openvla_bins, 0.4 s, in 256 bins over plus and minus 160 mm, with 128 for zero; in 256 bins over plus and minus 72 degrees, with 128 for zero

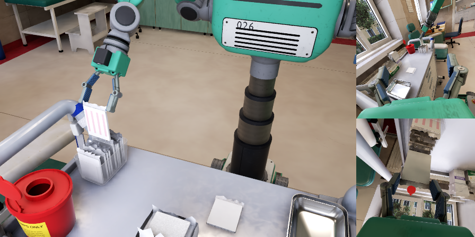R -196 -35 745, -30 95 -7, 90 25 -36, 68. L 425 -108 678, -100 9 -2, -6 -49 87, 116. Base. Camera 1443, 0 -83 -55

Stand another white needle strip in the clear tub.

128 133 131 128 128 128 128 128 128 128 128 128 128 255 128 128 128
